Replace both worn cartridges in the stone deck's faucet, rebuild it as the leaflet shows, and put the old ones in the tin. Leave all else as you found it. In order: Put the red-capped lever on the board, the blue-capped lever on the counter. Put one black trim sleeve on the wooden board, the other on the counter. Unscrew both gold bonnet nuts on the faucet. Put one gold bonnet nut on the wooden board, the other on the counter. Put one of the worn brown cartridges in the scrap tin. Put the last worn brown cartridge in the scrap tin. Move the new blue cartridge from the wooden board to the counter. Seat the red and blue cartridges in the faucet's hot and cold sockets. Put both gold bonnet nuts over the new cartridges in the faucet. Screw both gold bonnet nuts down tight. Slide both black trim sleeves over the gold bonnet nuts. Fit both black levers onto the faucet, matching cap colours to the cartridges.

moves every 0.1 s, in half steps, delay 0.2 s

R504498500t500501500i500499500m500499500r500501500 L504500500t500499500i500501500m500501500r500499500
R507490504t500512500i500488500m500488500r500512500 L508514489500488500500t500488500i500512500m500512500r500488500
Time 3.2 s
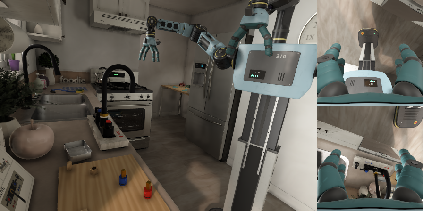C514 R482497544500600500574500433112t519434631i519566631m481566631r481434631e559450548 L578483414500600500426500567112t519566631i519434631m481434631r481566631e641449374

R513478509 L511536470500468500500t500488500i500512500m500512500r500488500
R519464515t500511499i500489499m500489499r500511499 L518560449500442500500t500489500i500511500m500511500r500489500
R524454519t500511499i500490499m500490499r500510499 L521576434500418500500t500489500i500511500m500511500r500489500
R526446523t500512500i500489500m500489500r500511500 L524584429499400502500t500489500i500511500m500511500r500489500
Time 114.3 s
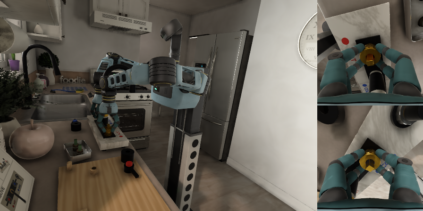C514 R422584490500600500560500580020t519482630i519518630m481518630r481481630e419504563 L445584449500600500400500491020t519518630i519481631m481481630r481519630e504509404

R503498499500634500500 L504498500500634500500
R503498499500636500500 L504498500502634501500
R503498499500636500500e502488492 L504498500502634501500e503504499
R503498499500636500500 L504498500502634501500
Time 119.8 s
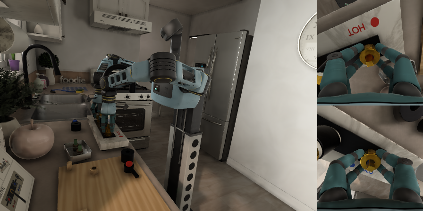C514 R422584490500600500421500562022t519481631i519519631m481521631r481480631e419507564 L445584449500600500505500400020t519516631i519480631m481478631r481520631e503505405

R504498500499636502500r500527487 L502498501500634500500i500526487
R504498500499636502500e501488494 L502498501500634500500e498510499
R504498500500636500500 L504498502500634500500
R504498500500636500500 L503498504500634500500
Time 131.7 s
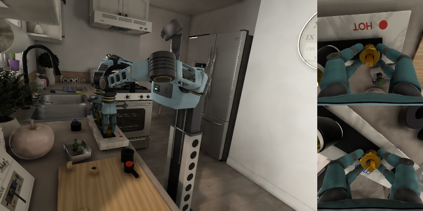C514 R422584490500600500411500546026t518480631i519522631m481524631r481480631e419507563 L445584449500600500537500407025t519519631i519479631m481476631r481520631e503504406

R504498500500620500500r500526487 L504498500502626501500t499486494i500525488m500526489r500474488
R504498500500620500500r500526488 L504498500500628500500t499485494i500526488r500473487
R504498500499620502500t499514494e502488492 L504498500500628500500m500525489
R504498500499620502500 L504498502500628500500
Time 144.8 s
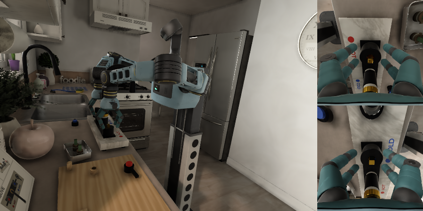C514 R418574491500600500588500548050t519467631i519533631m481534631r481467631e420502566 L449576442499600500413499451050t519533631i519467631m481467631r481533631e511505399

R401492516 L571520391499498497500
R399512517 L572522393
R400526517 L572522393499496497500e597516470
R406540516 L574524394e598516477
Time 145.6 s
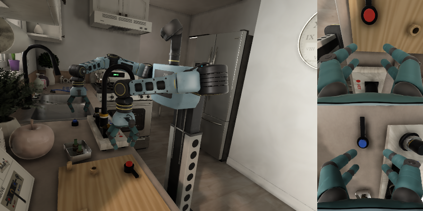C514 R386580496501600500588499548050t519467631i519533631m481534631r481467631e418508563 L473582405499600501414500449050t519533631i519467631m481467631r481533631e546511387

R488550505 L535526451
R496530503 L521518473
R501514503
hold
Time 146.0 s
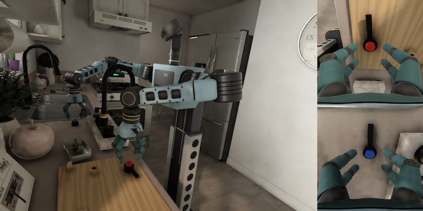C514 R382589496501600501588499548050t519467631i519533631m481534631r481467631e418512561 L480587394500600500414500449050t519533631i519467631m481467631r481533631e554514387

hold
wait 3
L501500503
L500500504
hold
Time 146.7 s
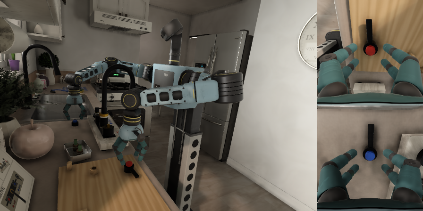C514 R382590496500600500588500548050t519467631i519533631m481534631r481467631e418512561 L480587394500600500414500449050t519533631i519467631m481467631r481533631e554515387

hold
hold
R501516503500504500500t500505500i500495500m500495500r500505500 L502514501500494500500t500495500i500505500m500505500r500495500
R501530503500506500500 L502530501500488500500
R502542501500506500500t500505500m500495500 L500540500500488500500i500505500m500505500
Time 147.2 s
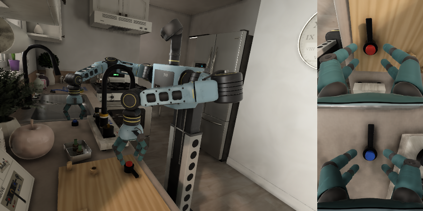C514 R382590496500600500588500548050t519467631i519533631m481533631r481467631e417513561 L480587394500600500414500449050t519533631i519467631m481467631r481533631e554515386

R502540501499504502500t500505500i500495500m500495500r500504500 L500540500t500496500i500505500m500505500r500495500
R502532501t500504500m500495500r500504500 L502532501t500496500i500504500m500505500
R503522504t500504500i500496500m500495500r500504500 L504522502t500496500i500504500m500505500r500495500
R504512502t500504500i500496500m500495500r500504500 Lt500496500i500504500m500505500r500496500
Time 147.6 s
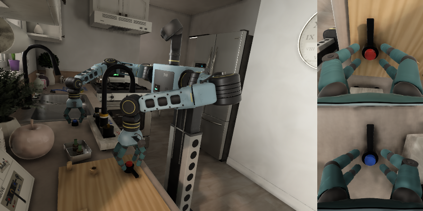C514 R382597496500600500589500545038t519474631i519527631m481527631r481472631e417516560 L479594394500600500417500444038t519527631i519473631m481473631r481527631e552517386

Rt500504500i500496500m500495500r500504500 Lt500496500i500504500m500505500r500496500
Rt500504500i500496500m500495500r500504500 Lt500496500i500504500m500505500r500496500
Rt500504500i500496500m500495500r500504500 Lt500496500i500504500m500505500r500496500
Rt500504500i500496500m500495500r500504500 Lt500496500i500504500m500505500r500496500
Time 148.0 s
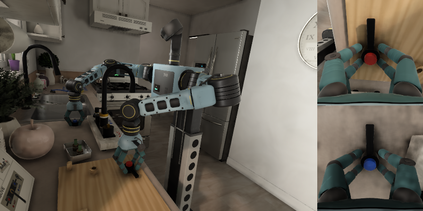C514 R382599496500600500589500545028t519479631i519523631m481522631r481477631e417516559 L480596394500600500417500444028t519522631i519477631m481479631r481522631e552517386

Rt500504500i500496500m500495500r500504500 Lt500496500i500504500m500505500r500496500
Rt500499500i500496500m500499500r500504500 Lt500501500i500504500m500499500r500496500
Ri500496500m500501500r500504500 Li500504500m500499500r500501500
Rt500503499i500497499m500495498r500503499 Lt500496499i500505499m500507498r500495499
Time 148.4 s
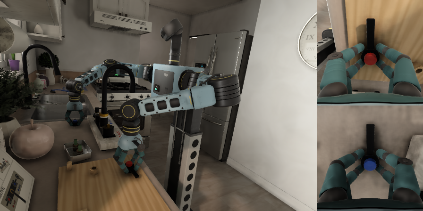C514 R382599496500600500589500545021t519482631i519519631m481518631r481481631e417516559 L480596394500600500417500444020t519518631i519481631m481483631r481518631e552517386

R501498503t500510497i500488496m500485495r500512496 Lt500489497i500514495m500517494r500485495
R501494503t500515494i500480491m500477490r500520491 L500494500t500484494i500522490m500524489r500477490
R501488503t500516494i500477489m500476489r500522490 L501484503t499485494i500523489m500522489r500477489
R504476502m500478489 L497468510e497482501
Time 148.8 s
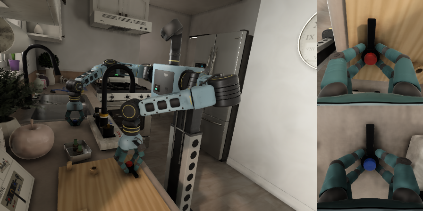C514 R382599496500600500589500545017t519483630i519516631m481515631r481484630e417516560 L480596394500600500417500444016t519516630i519484631m481486630r481516631e552517386

R506466501t499513495m500479490e501482498 L491454520t499487495r500479490e488482501
R516452499 L475444543500502500500m500520490e475476500
R528442499 L460444567500504500500e452476502
R548434496 L444448588500506500500e427472505
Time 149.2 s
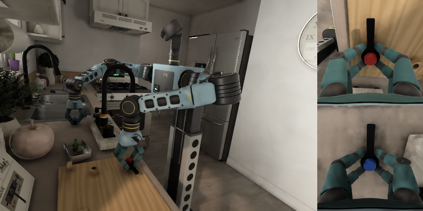C514 R383595496499600500589500545014t520485630i519515630m481514630r481485630e417513561 L479591396500600500417500444014t519515630i519485630m481487630r481515630e551514386

R565432493501502498500 L441452600500508500500e416472510
R577434491 L436454604500508500500e408474515
R584438490 L438456605502508501500e404472524
R590440489 L436456604502510501500
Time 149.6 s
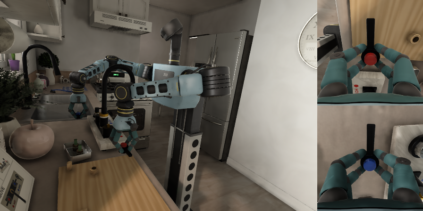C514 R391584495499600500590501544013t520485630i519515630m481514630r481485630e419507565 L469582411500600500415500447014t519515630i519485630m481487630r481515630e538509388

R590442489 L436456604502510501500
R591446490 L436456604502508501500
R590452489 L438458605502508501500
R583470489 L441466600
